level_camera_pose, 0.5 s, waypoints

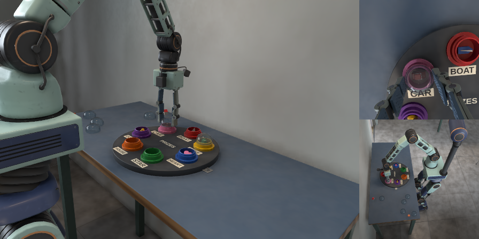R -32 346 997, 0 100 -1, 80 -1 -60, 52. Base. Camera 412, 1 33 94, 100 -4 0
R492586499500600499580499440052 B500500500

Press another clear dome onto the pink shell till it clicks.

R492587499500600499580499440040
